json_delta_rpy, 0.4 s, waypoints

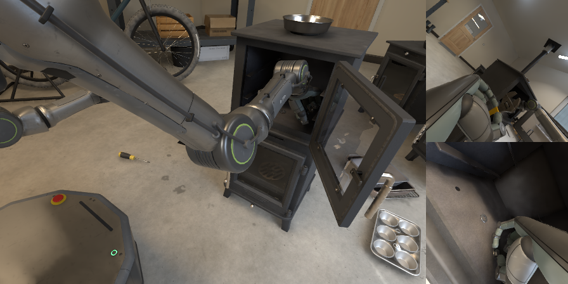R 813 -439 509, 15 -38 -91, 97 23 6, 0, tips 9 42 127, 33 67 129, 7 53 90, -11 48 81, -25 48 72. L 581 -13 598, 0 -100 0, -98 0 -18, 4, tips 20 -39 129, 22 -68 130, 8 -53 74, -12 -52 66, -26 -50 60. Camera 55 -580 921, 66 46 -59, 59 -81 3

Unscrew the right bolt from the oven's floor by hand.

{"right": {"position": {"x": 0.0, "y": 0.0, "z": -0.1}, "grip": 0.07, "thumb": {"thumb_x": 11.9, "thumb_y": -5.1, "thumb_z": 0.1}, "index": {"index_x": -11.4, "index_y": 5.5, "index_z": 0.6}, "middle": {"middle_x": 0.0, "middle_y": 0.0, "middle_z": -0.8}, "ring": {"ring_x": 0.0, "ring_y": 0.0, "ring_z": 0.1}, "little": {"little_x": 0.1, "little_y": 0.0, "little_z": 0.1}}, "left": {"position": {"x": -0.2, "y": 0.0, "z": 0.4}, "grip": 0.00, "thumb": {"thumb_x": 3.4, "thumb_y": -24.1, "thumb_z": -14.0}, "index": {"index_x": 5.9, "index_y": 23.9, "index_z": -18.5}, "middle": {"middle_x": 0.0, "middle_y": 0.8, "middle_z": 0.7}, "ring": {"ring_x": -0.1, "ring_y": -0.2, "ring_z": -0.4}, "little": {"little_x": 0.8, "little_y": 0.8, "little_z": 0.8}}}
